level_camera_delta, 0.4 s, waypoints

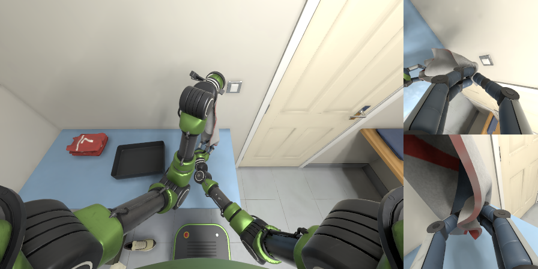R 47 772 493, 45 22 87, 83 27 -49, 0, tips 0 -9 146, 12 5 147, -12 6 148. L 48 381 498, 9 69 72, 56 -63 53, 0, tips 0 12 144, 12 -3 146, -12 -3 145. Base. Head 0 54. Camera 1820, 0 81 59, 100 0 0

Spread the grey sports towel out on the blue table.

R473477558491476506500t500533479i500475486m500471483 L457548511492509498500t500473484i500521487m500521488 B500500500
